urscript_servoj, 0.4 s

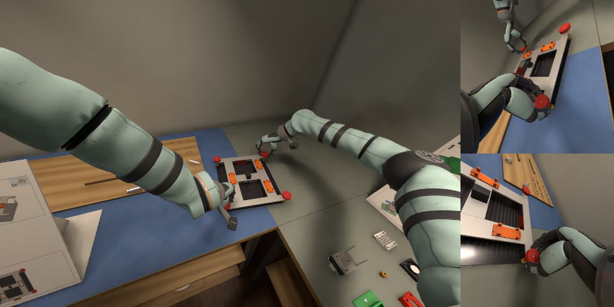R joints 78 65 -67 69 128 -62 -22, 642 -288 46, -1 -1 -100, 63 78 -1, 24, tips 12 21 104, 20 57 105, 5 58 105. L joints 139 22 -125 114 55 -35 126, 436 -76 46, 0 0 -100, -79 61 0, 25, tips 14 -21 104, 20 -59 105, 5 -58 105. Torso joints 181. Base. Head -12 30. Camera 192 -21 483, 72 -18 -67, -20 -98 4
servoj([1.3614, 1.1364, -1.1647, 1.2109, 2.2350, -1.0834, -0.3873]) # right
rq_move(178) # right
set_thumb([0.012, 0.021, 0.104]) # right
set_index([0.020, 0.057, 0.105]) # right
set_middle([0.005, 0.058, 0.105]) # right
servoj([2.4184, 0.3777, -2.1880, 1.9932, 0.9536, -0.6094, 2.2035]) # left
rq_move(177) # left
set_thumb([0.014, -0.021, 0.104]) # left
set_index([0.020, -0.059, 0.105]) # left
set_middle([0.005, -0.058, 0.105]) # left
set_torso([0.181])
set_base([0.000, 0.000, 0.0000])
set_head([-0.2110, 0.5231])

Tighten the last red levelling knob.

servoj([1.5264, 1.2335, -1.4599, 1.5572, 1.4557, -0.9177, 1.0234]) # right
rq_move(225) # right
set_thumb([0.014, 0.035, 0.100]) # right
set_index([0.019, 0.049, 0.103]) # right
set_middle([0.005, 0.050, 0.103]) # right
servoj([2.3448, 0.4562, -2.2665, 1.8125, 0.4353, 0.1487, 1.5304]) # left
rq_move(225) # left
set_thumb([0.014, -0.036, 0.100]) # left
set_index([0.019, -0.051, 0.103]) # left
set_middle([0.005, -0.049, 0.102]) # left
